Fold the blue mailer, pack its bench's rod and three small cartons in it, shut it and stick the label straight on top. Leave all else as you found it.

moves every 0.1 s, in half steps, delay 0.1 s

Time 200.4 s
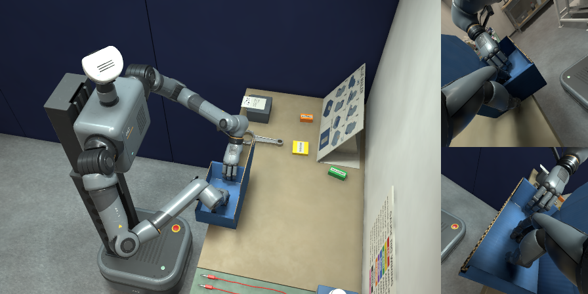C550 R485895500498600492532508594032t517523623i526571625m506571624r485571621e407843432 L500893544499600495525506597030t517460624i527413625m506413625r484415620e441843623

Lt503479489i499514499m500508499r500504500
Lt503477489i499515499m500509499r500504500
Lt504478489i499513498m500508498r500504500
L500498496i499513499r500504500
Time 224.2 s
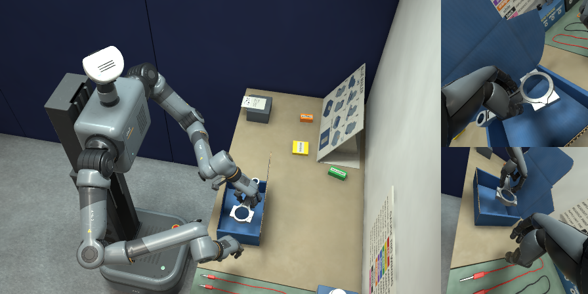C550 R494867431500600500576500565032t517523623i526571625m506571625r485571621e389824412 L516869486500600500407500536027t517476623i525433624m506433625r487458556e460845576

L492546500e500502514
L496562502e492508510
L498564500e494504510
L498566500e496502508
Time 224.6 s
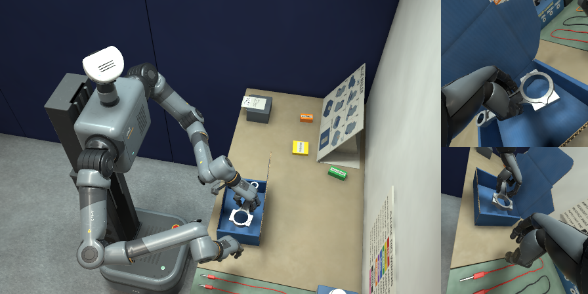C550 R494867431500600500576500565032t517523623i526571625m506571625r485571621e389824412 L516878486500600500407500536027t517476623i525433624m506433625r487458556e460845578

L500564500e494504504
L500552502
L498536500
L498522500
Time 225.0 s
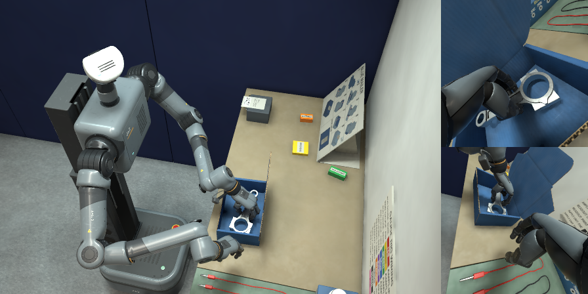C550 R494867431500600500576500565032t517523623i526571625m506571625r485571621e389824412 L516892486500600500407500536027t517476623i525433624m506433625r487458556e458846579

L498514500
hold
hold
hold
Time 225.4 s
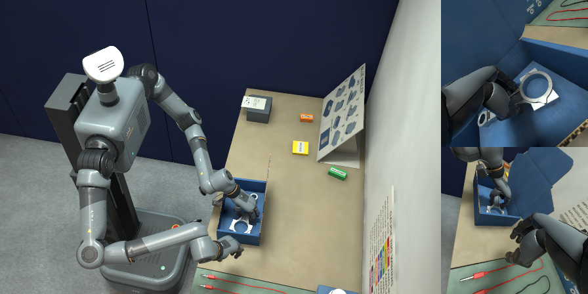C550 R494867431500600500576500565032t517523623i526571625m506571625r485571621e389824412 L515896486500600500407501536027t517476623i525433624m506433625r487458556e457847579

L500502500t503478494i499510498m500511496r500499500
Lt501493499i500503500m500504499r500499500
Lt500501500i500499500m500499500r500501500
Lt500501500i500499500m500499500r500501500
Lt500501500i500498500m500498500
Lt500502500i500498500m500498500
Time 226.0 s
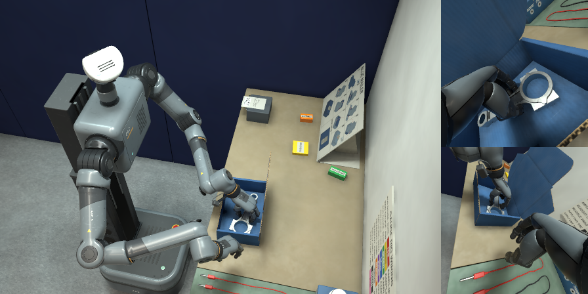C550 R494867431500600500576500565032t517523623i526571625m506571625r485571621e389824412 L516896486501600500407501536030t517478624i526431625m506432625r487458556e457847579

Lt500505500i501494500m500493500r500500502
Lt500507500i501492500m500492500r500501505
Lt500507500i501494500r500502506
Li500498500m500498499r500502506
L498498502t501504500r500500505
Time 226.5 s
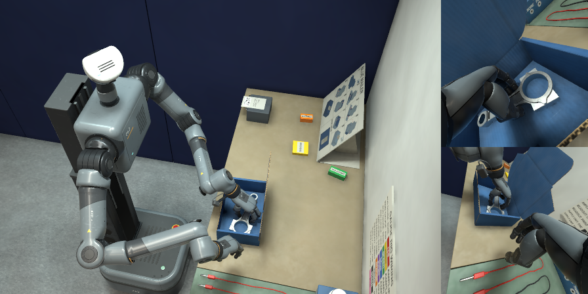C550 R494867431500600500576500565032t517523623i526571625m506571625r485571621e389824412 L515896486500600500407500536042t517482623i526423625m506424625r487459561e457847579

L498484502r500500504
L500466500t501500500
L500444500t500498500
L500432500t499497500
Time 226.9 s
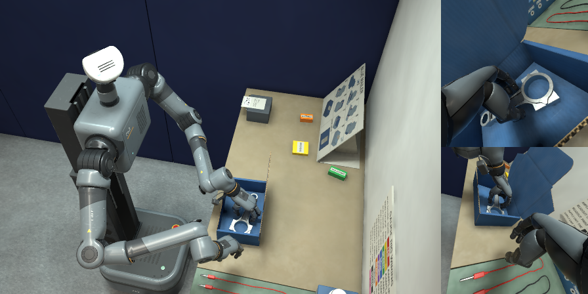C550 R494867431500600500576500565032t517523623i526571625m506571625r485571621e389824412 L515893486500600500407500536046t517486623i526424625m506424624r487460566e458847579

L500452500
hold
hold
L502500500
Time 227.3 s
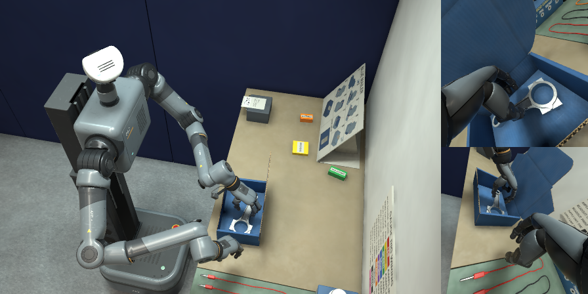C550 R494867431500600500576500565032t517523623i526571625m506571625r485571621e389824412 L515884486500600500407501536043t517483623i526424625m506424624r487460566e459846579

hold
hold
R500498500500516500500 L498456504m500499500e514490502
R500498500500530500500 L498420512
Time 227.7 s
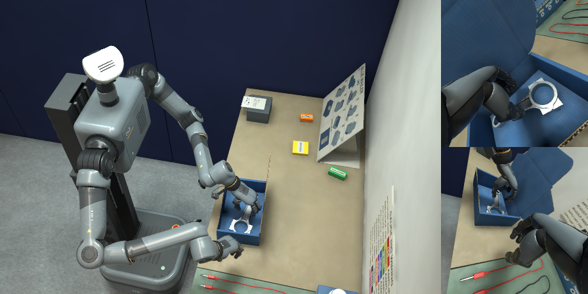C550 R494867431500600500576500565032t517523623i526571625m506571625r485571621e389824412 L515884486500600500407500536043t516483623i526424625m506424624r487460566e459845579

R500500500500536500500 L496426544
R500500502500536500500 L492456578
R500498504500536500500 L491474598
R500500502498536500500 L493484604
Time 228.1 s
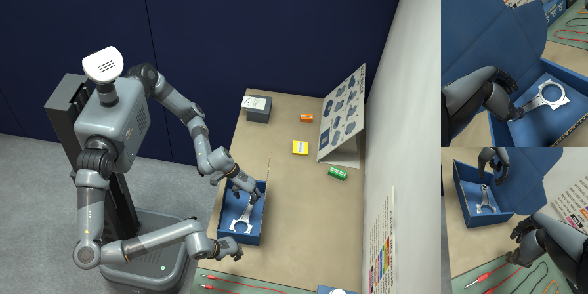C550 R494867431500600500590500544032t517523623i526571625m506571625r485571621e385825413 L514870495501600499407501536043t516483623i526424625m506423624r487460566e460845586

R500500500498536498500 L499492604502498502500e476500586
R498500500500534498500 L503496602
R500500500500522500500 L511504602
L517512600
